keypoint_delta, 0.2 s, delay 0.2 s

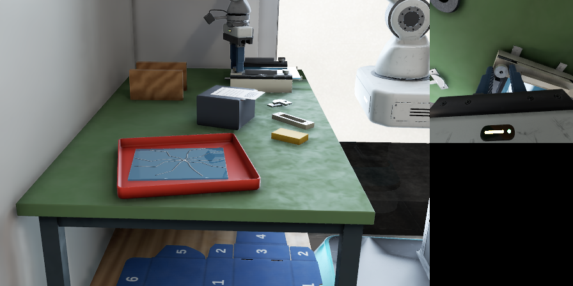R 67 326 1557, 0 100 0, -37 0 93, 28. Base. Camera 402, 0 34 94, 100 0 0

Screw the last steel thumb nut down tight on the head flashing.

R500501499529499536470499467 B500500500
